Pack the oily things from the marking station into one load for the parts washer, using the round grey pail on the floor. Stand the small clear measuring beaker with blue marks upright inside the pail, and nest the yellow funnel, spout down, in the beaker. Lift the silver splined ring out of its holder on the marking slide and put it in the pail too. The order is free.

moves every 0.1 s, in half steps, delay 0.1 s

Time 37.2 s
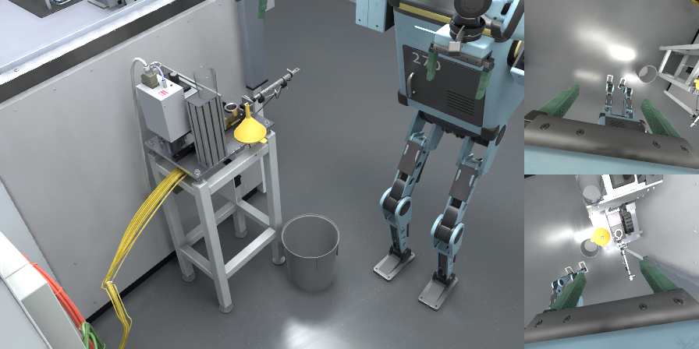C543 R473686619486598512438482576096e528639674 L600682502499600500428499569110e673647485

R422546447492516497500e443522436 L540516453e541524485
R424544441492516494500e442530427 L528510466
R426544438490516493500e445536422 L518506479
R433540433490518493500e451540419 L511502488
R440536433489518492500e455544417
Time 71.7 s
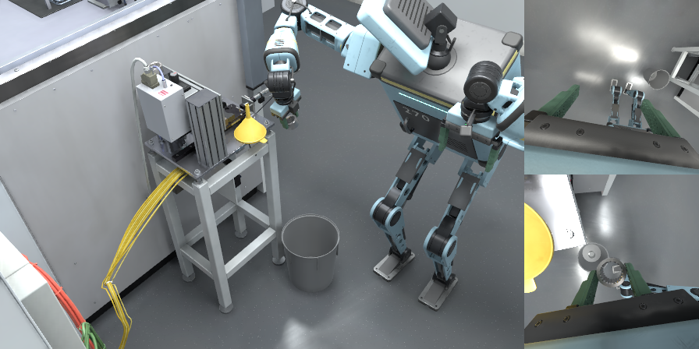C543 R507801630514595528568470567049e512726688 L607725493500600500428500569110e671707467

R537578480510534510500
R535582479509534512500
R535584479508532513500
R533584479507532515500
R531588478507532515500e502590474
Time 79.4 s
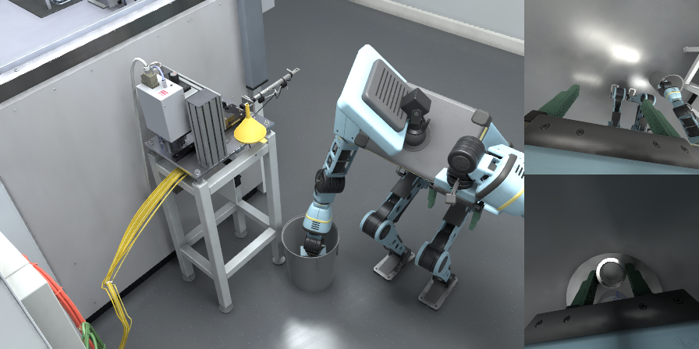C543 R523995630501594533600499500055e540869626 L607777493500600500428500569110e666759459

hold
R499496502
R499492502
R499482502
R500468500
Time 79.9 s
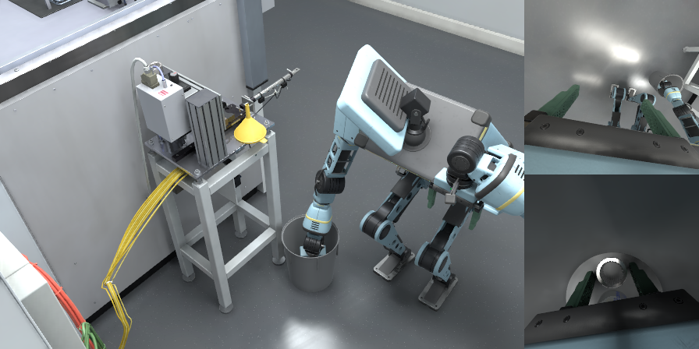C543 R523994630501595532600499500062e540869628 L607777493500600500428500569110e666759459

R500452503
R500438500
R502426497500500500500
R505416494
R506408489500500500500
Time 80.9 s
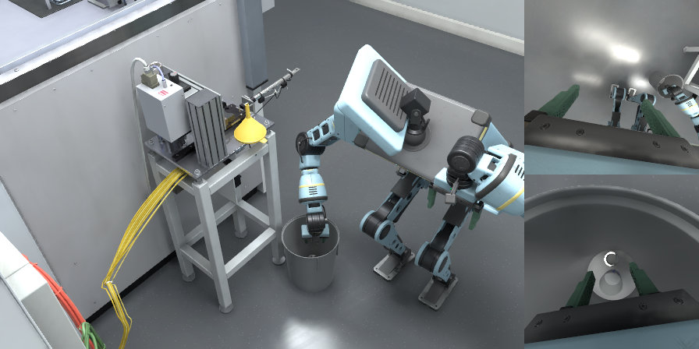C543 R525953625500595532600500500062e523849664 L607777493500600500428500569110e666759459

R509400472
R507404473
R508410476
R505424479502500501500
R503442485
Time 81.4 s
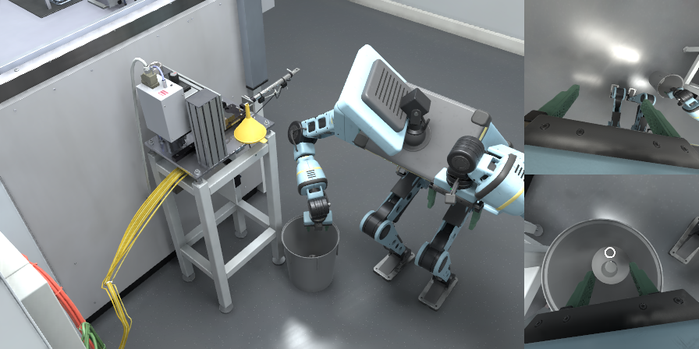C543 R528926618500595532600500500062e516840669 L607777493500600500428500569110e666759459

R503462490
R502478494
R501490496
hold
hold
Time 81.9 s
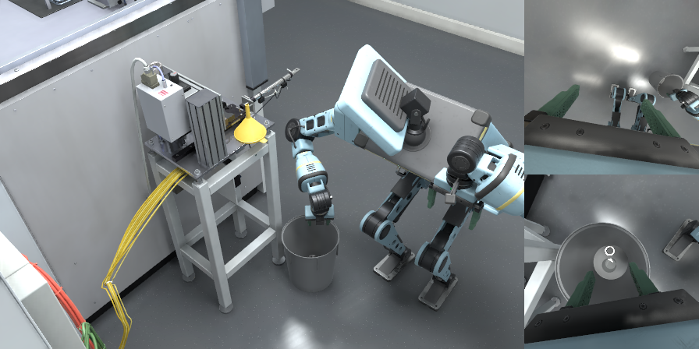C543 R528917616500595532600500500062e514838669 L607777493500600500428500569110e666759459

R502498497500502497500
R506494489502504494500
R511488478503510490500
R517482470504516488500
R521474461505520484500
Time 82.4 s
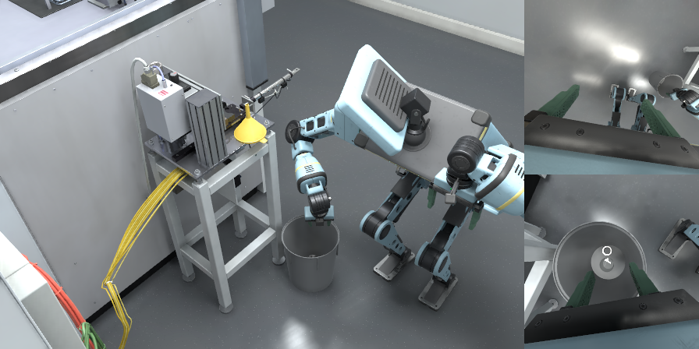C543 R530915613505594533600496496062e514840667 L607777493500600500428500569110e666759459

R524470451505524479500
R528468446505526476500
R528466446506526475500e485516457
R528464446505526474500e469500455
R526464445503526475500e468494459
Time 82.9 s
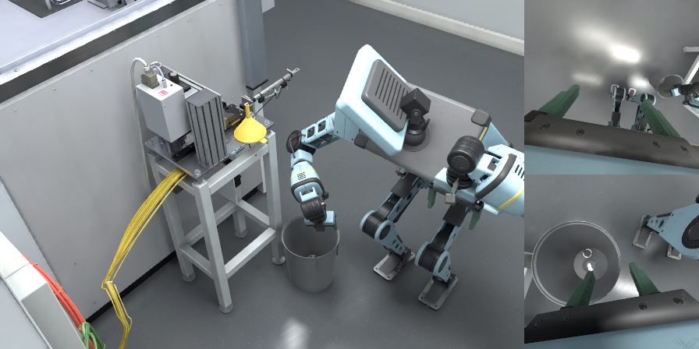C543 R537907600531589534594478473062e513846657 L607777493500600500428500569110e666759459

R526464445502526474500e477496463
R526462445502526474500e490504470
R525462446500526473500
R523462445499526472500
R520460445499526472500
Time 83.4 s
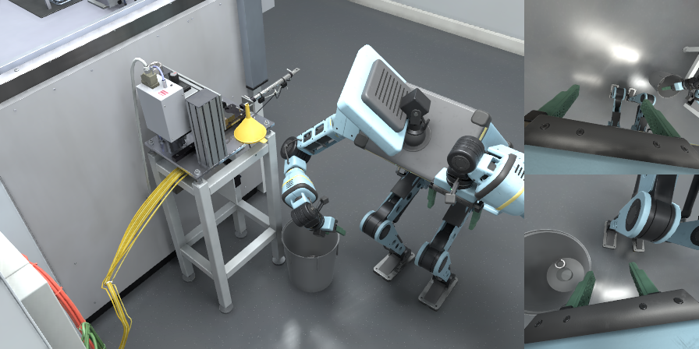C543 R544896583562575523574456449062e509848646 L607777493500600500428500569110e666759459

R520460445497524473500
R521460448496524472500
R520460450496524472500
R517460450493524472500
R514458451493524472500
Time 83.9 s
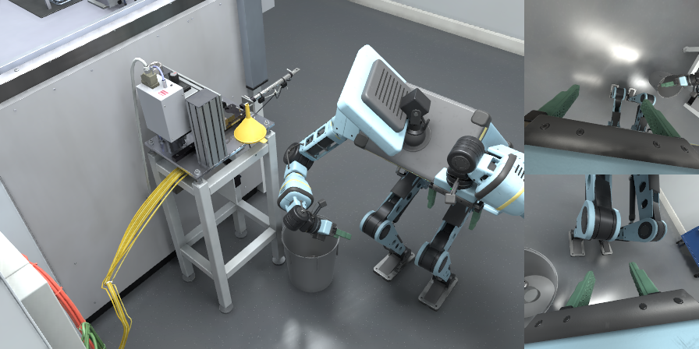C543 R550885568582557504546438436062e512852642 L607777493500600500428500569110e666759459

R513458452491522471500
R512458454489522472500
R510456456489522472500
R508454456489520472500
R505454459487518470500
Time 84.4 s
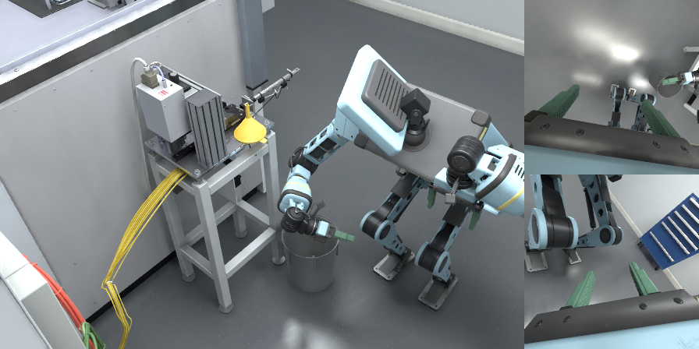C543 R553874557592535483517425436062e516855641 L607777493500600500428500569110e666759459

R503456462487518470500
R501454466484518471500
R498454469483518473500
R496454472481516471500e537522490
R493452475483514470500e540524487
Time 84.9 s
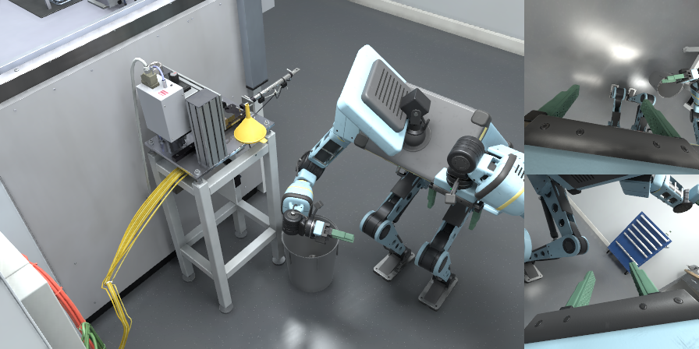C543 R553861546593506464485417447062e523860640 L607777493500600500428500569110e666759459

R491452481480512470500
R488454486480510470500
R484454491479508472500
R481454496479506472500
R478454503478502469500
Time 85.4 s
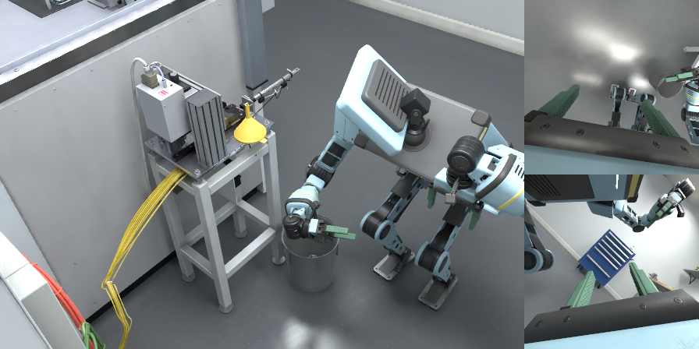C543 R550848541586473456456417465062e532865636 L607777493500600500428500569110e666759459

R474454508477500471500
R471456516477498471500
R467458521477496471500
R465460527480494470500
R462462531480490470500
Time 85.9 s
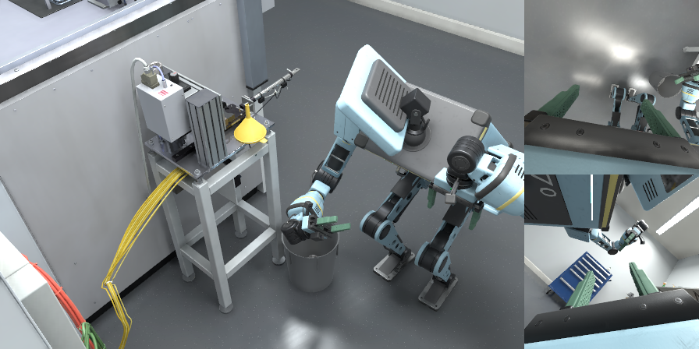C543 R542835545572439467432429483062e539869630 L607777493500600500428500569110e666759459

R460464537480488470500
R457466541481486471500
R456470547483484473500e510502490
R453472550485482474500e509502494
R452472554486478472500
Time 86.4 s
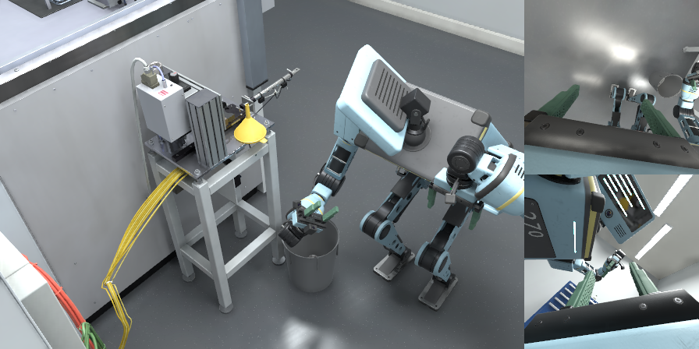C543 R531826555557419485418445485062e541869628 L607777493500600500428500569110e666759459

R451474556487476473500
R449476559489476474500
R448478561492476474500e510502517
R448480561495474474500e513502520
R446482562493472475500
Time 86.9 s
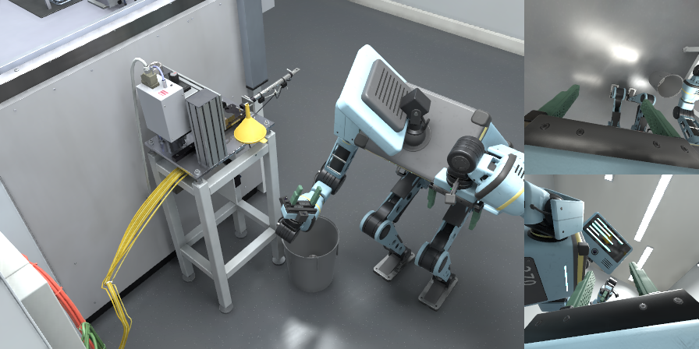C543 R517819570535407504411465471062e542869631 L607777493500600500428500569110e666759459

R445484564495472476500
R445486564499472477500
R444486566501470478500
R444486566501470478500
R446488562503470480500
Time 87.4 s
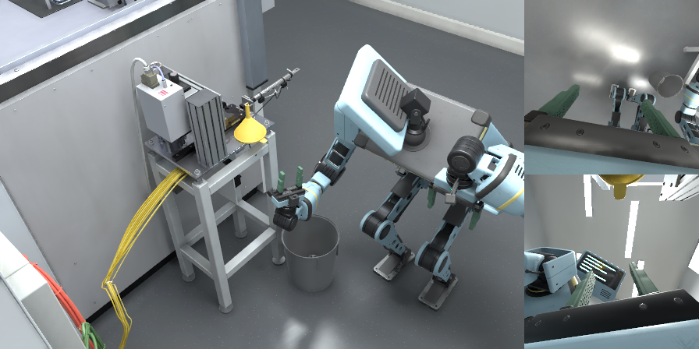C543 R502814588511401512416484448062e541867643 L607777493500600500428500569110e666759459

R449490559503470482500
R456492552503474485500
R466494542501480488500
R477496528502488491500
R485498517501492496500
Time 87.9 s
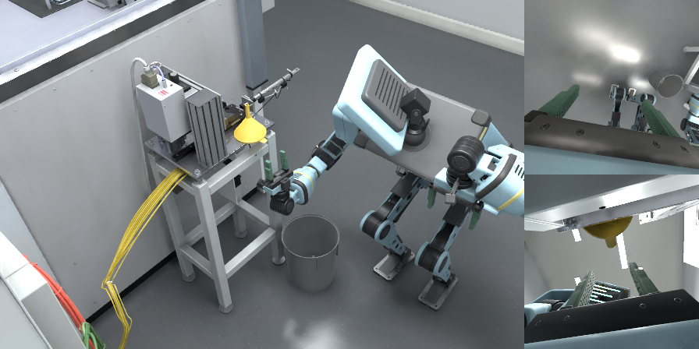C543 R489812603492401510431498428062e539861658 L607777493500600500428500569110e666759459

hold
R498500503
hold
R500500500
R501500498501500498500
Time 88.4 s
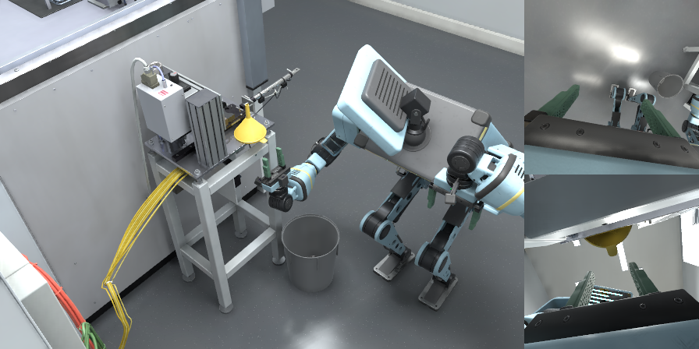C543 R487811605490401509433500426062e539859661 L607777493500600500428500569110e666759459

hold
R500500500500500500500
hold
R500500500500500500476
R499496502
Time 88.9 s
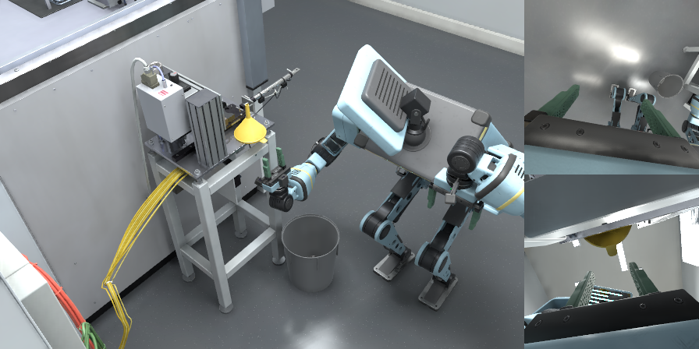C543 R487812605490401509433500426062e539859661 L607777493500600500428500569110e666759459

R495490504498502499500
R488482506497502498500
R484476508497502498500
R484472508498502496500
R484468508496502495500
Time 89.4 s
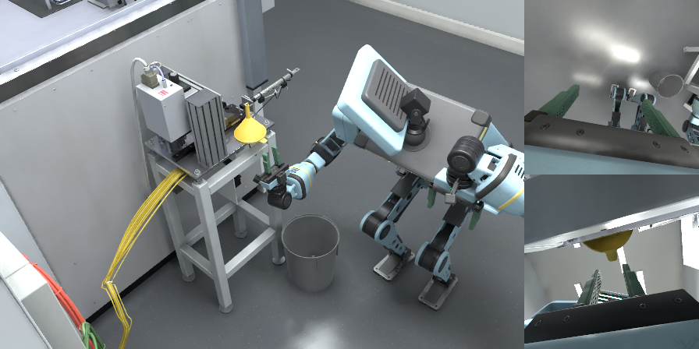C543 R485808606489401511432500427038e538859661 L607777493500600500428500569110e666759459

R487468508
R491470506498502499500
R495476504
R496482502
R499490502
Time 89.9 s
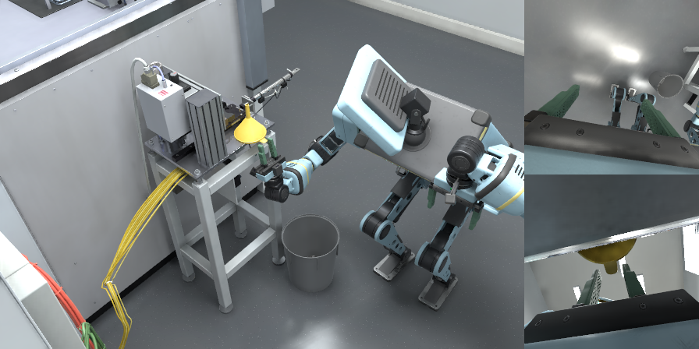C543 R481800608486402513431500428038e536858661 L607777493500600500428500569110e666759459

R500494500
hold
R500498500
R500500500500500500475
hold
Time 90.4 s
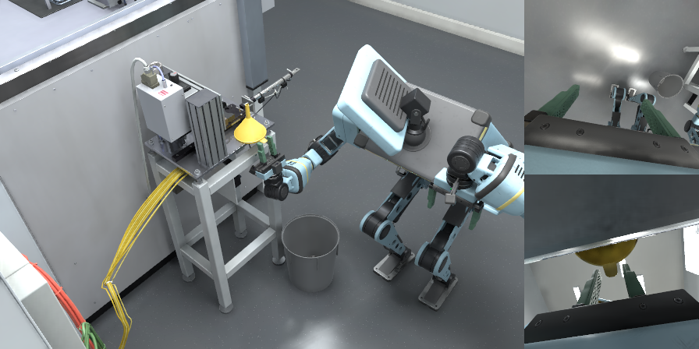C543 R481798608486402513431500428038e536858661 L607777493500600500428500569110e666759459

hold
hold
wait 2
R500498500
R502494497
R509490492
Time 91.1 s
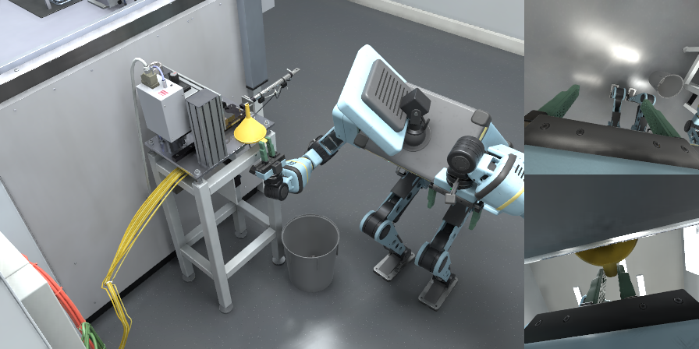C543 R481798608486402513431500428021e536858661 L607777493500600500428500569110e666759459

R515486486
R526484475
R536484465
R542492454506500499500
R544504443511502498500
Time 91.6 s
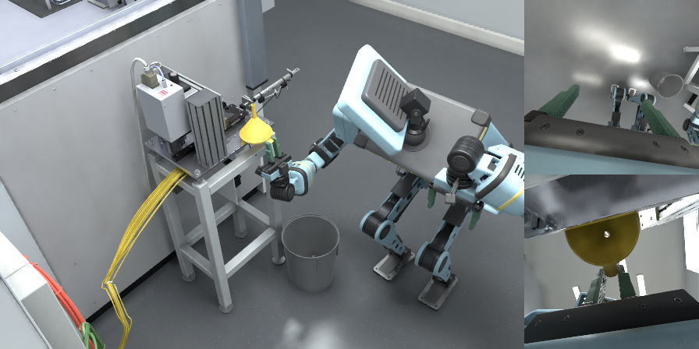C543 R488794601486402513431500428021e537860658 L607777493500600500428500569110e666759459

R542518437516506499500
R536530435521506498500
R526544435528508499500
R522552434534510498500
R519556434537510497500
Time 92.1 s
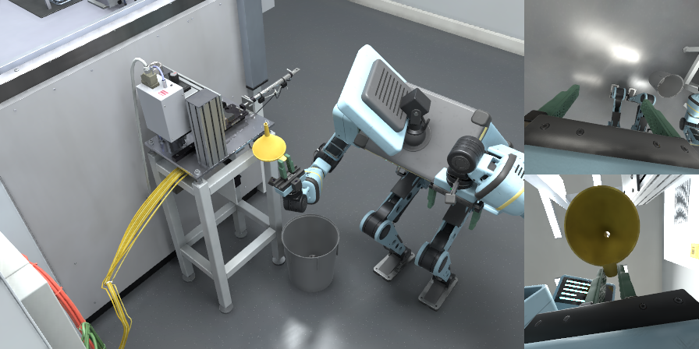C543 R498802584485401494427515434021e541863655 L607777493500600500428500569110e666759459

R516558437535508496500
R514558441536508495500
R516558442536508495500
R516558445536508495500
R514558448536508495500
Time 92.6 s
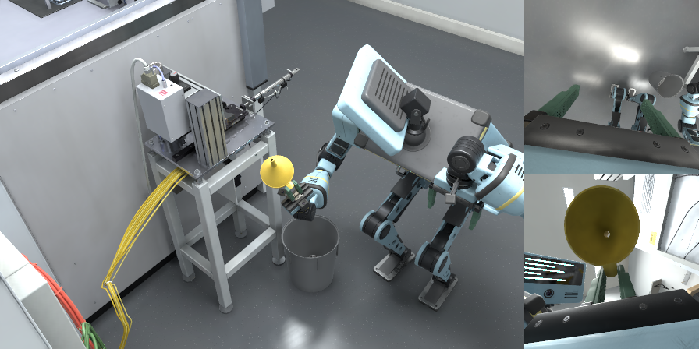C543 R503818567479409463423539449021e545863657 L607777493500600500428500569110e666759459

R511558451536506492500
R512556454536506492500
R512556457536506492500
R513556460536504492500
R512556464536504492500
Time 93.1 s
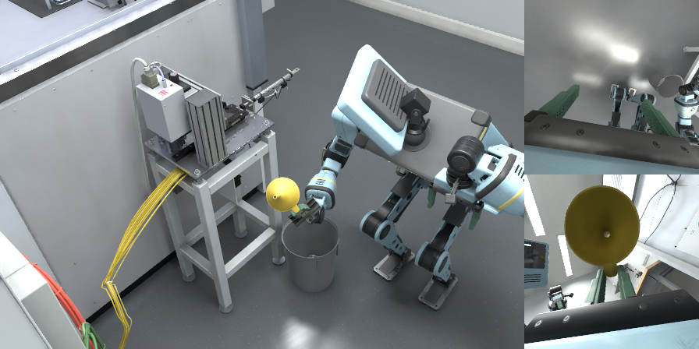C543 R506834554470429437424558470021e550863660 L607777493500600500428500569110e666759459

R512556467537504490500
R510554470536502489500
R509554474536502489500
R508554479536502489500
R510552483536502489500
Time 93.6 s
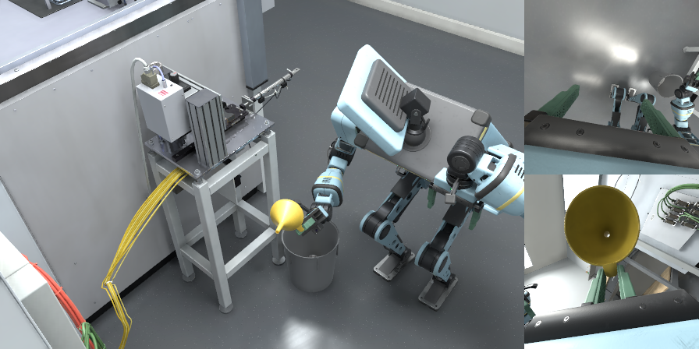C543 R510850546463457418430571495021e556862663 L607777493500600500428500569110e666759459

R510550487536500489500
R510550490536500489500
R509550494536500489500
R508550499536498489500
R508548503534496488500
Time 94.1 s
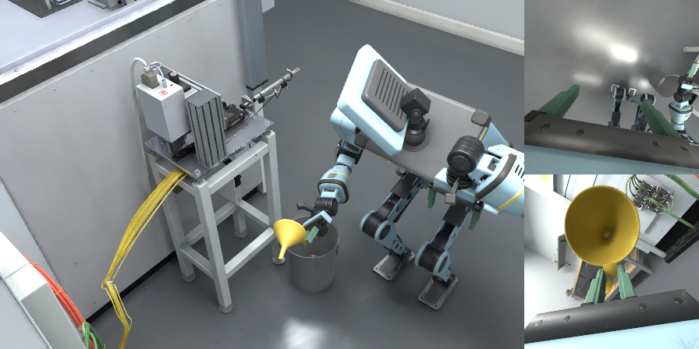C543 R513865544460494408438575522021e565862664 L607777493500600500428500569110e666759459

R507546508534496488500
R508544513536496489500
R507542518534496491500
R506540522534496491500
R505540526536494489500
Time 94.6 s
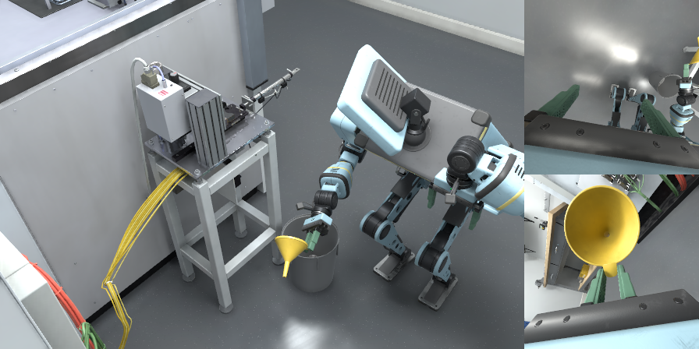C543 R514876547464525410444571542021e569861665 L607777493500600500428500569110e666759459

R505538531536492489500
R504534535534492491500
R505532541534492491500
R504530545534492491500
R502530551534490491500e450476530
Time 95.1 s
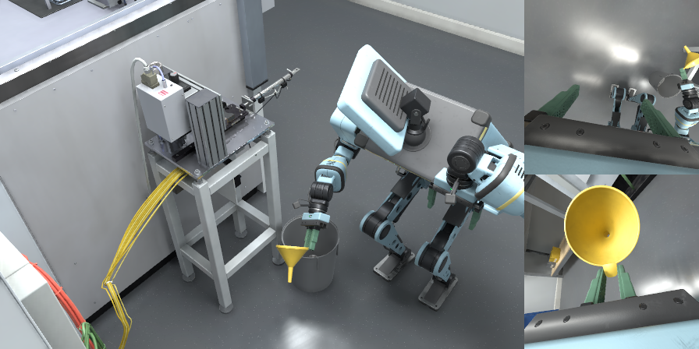C543 R516886558474557422446559560021e564859669 L607777493500600500428500569110e666759459

R501528556533488492500
R502524561535488493500
R501522566535488493500
R499520572534488495500
R497518578534486495500
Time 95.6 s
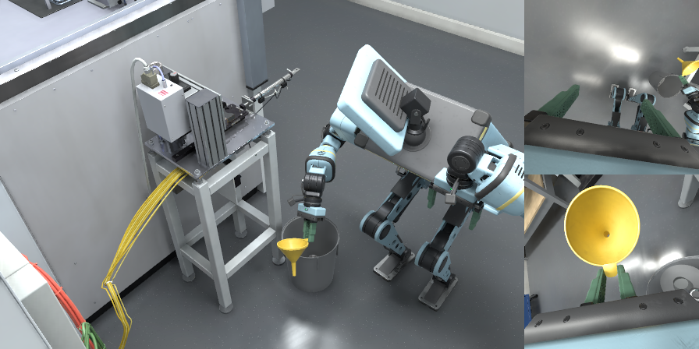C543 R516893575487580442443541571021e550851678 L607777493500600500428500569110e666759459

R497516582534484498500
R494512585534484498500
R493510590534484498500
R493508594533484499500
R492506598532484501500
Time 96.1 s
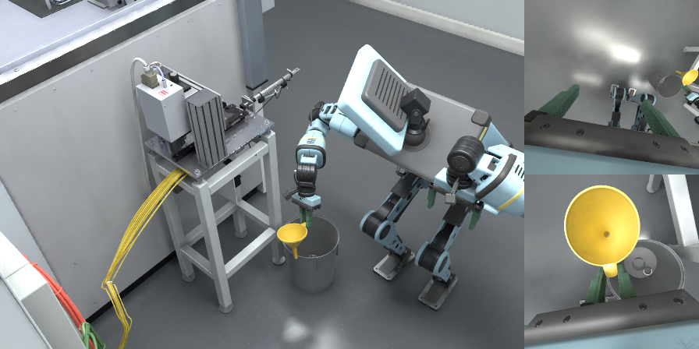C543 R514896601496596472432518571021e537832690 L607777493500600500428500569110e666759459

R490504597530486503500
R491502583526488505500
R492500568522488504500
R494500548514492501500
R496500529509496502500
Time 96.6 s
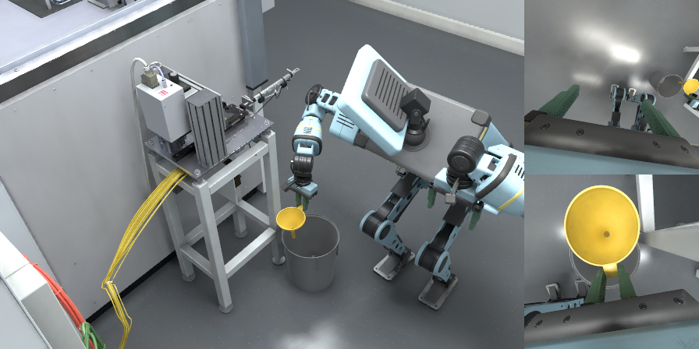C543 R512896621496600492424502565021e536820696 L607777493500600500428500569110e666759459

R497500515
hold
R500500500500500500500
hold
hold
R503508500500502500500
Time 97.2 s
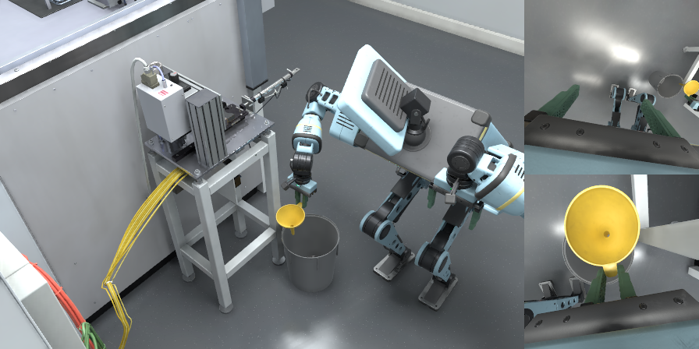C543 R512896624495600495423500564021e537818697 L607777493500600500428500569110e666759459

R508520499500504500500
R516536499498506499500
R521552498500510497500
R530570497500514497500
R535584496500518497500
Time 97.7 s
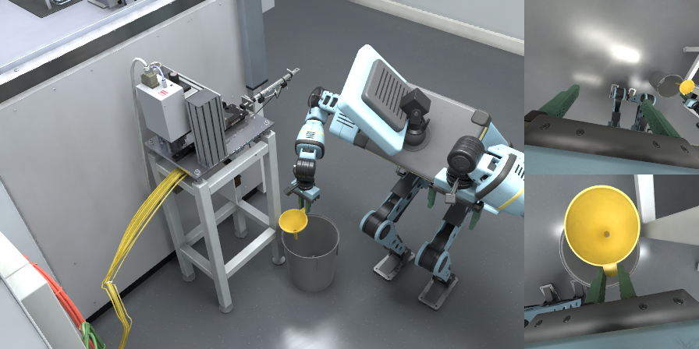C543 R517908624496600495428501570021e540825695 L607777493500600500428500569110e666759459

R538592496500520497500
R541594495500518497500
R541594495498518499500
R538594496498518499500
R532590497500516497500
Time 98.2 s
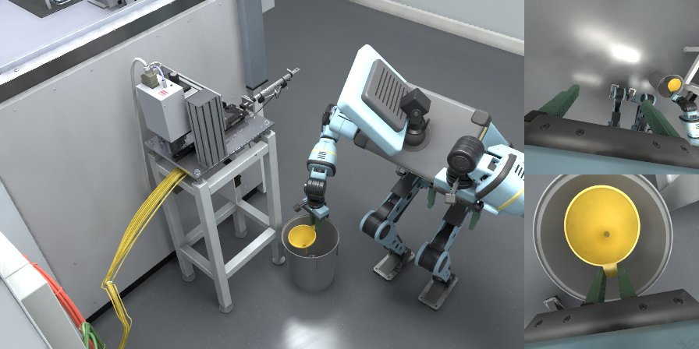C543 R528934622498600495442502581021e554842687 L607777493500600500428500569110e666759459

R527586500500512497500
R520580500500508500500
R513572500500506500500
R507562500
R503554502
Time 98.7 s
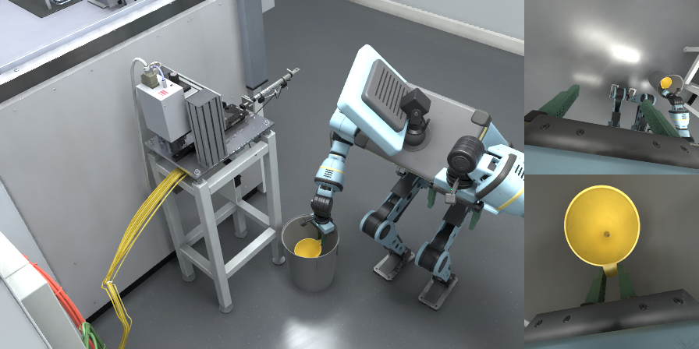C543 R533956622499600495448503585021e561852678 L607777493500600500428500569110e666759459

R502544501
R502536501
R502526501
R502516501
R500510500
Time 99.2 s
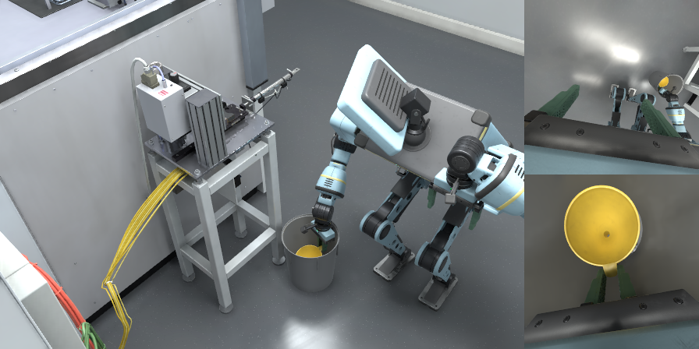C543 R533965623499600495448503585021e561856673 L607777493500600500428500569110e666759459

R499506502
hold
R500500500
hold
hold
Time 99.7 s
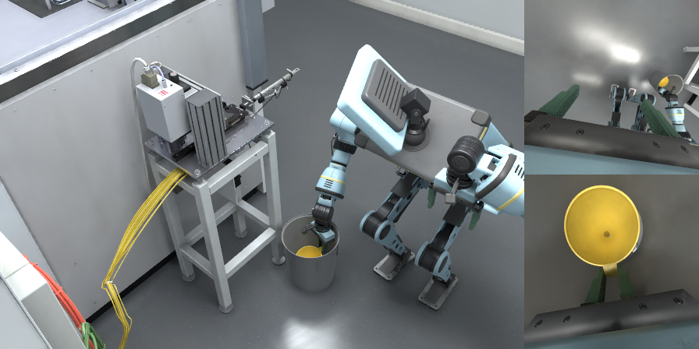C543 R533966623499600495448503585021e561857673 L607777493500600500428500569110e666759459

R500500500500500500515
hold
hold
hold
R500498500
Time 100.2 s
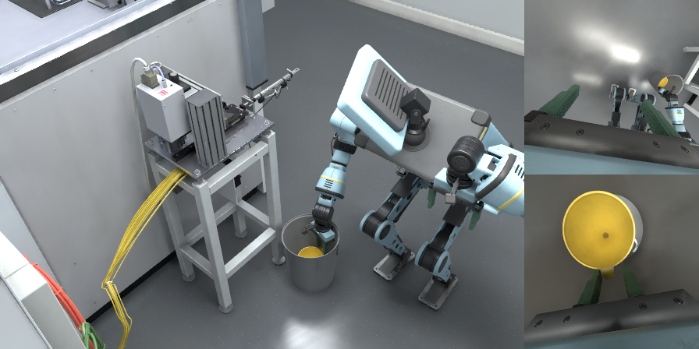C543 R533966623499600495448503585036e561857673 L607777493500600500428500569110e666759459

R500492500
R500482500
R498470499
R496454499
R496438499
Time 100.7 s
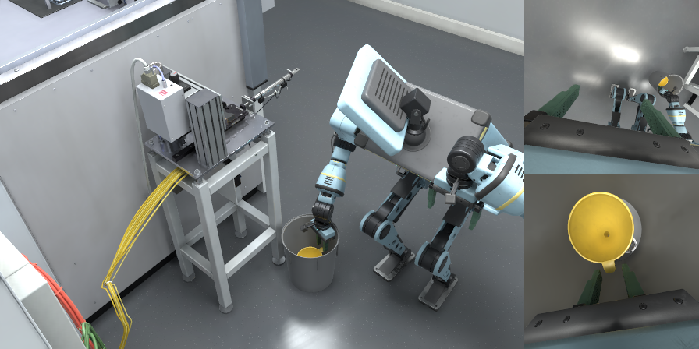C543 R533959623498600495448503585036e561854676 L607777493500600500428500569110e666759459

R495424496
R494412495
R494406495
R494402495
R491404496
